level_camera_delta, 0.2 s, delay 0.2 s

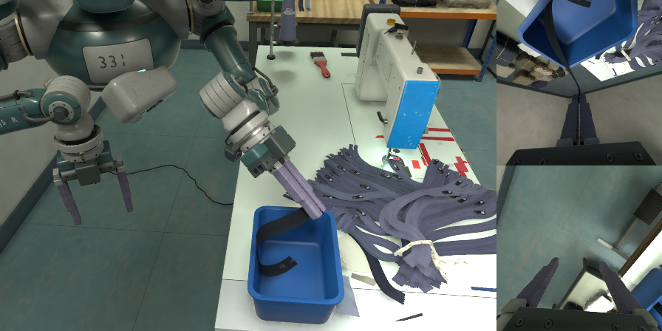R -265 515 505, 0 100 0, 93 0 36, 80. L 106 441 438, 63 63 -45, 59 -1 81, 2. Camera 1426, 0 63 78, 100 0 0

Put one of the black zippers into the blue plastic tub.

R500500500 L494609511517511521503
